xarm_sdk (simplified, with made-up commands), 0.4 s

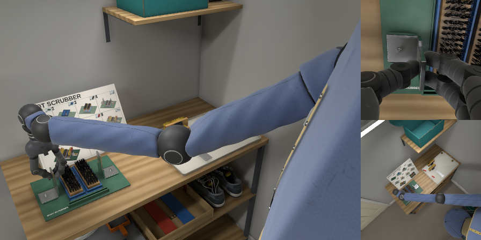R 992 49 108, -2 -6 -100, -36 -93 6, 0, tips 0 -11 176, 15 11 178, -15 11 177. Base. Camera 83 538 901, 48 -71 -52, -83 -56 1
arm.set_servo_cartesian([992.4, 48.9, 108.3, 176.4, 0.0, -21.0])
arm.set_gripper_position(0)
arm.move_thumb(0.0, -11.2, 175.8)
arm.move_index(15.2, 11.3, 177.7)
arm.move_middle(-15.2, 11.4, 177.4)
base.move(0.0, 0.0, 0.0)

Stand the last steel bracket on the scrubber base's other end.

arm.set_servo_cartesian([992.3, 48.4, 109.6, 176.5, 0.0, -21.0])
arm.set_gripper_position(52)
arm.move_thumb(0.0, -16.3, 176.2)
arm.move_index(15.2, 17.0, 178.0)
arm.move_middle(-15.2, 17.0, 177.7)
base.move(0.1, 0.1, 0.0)
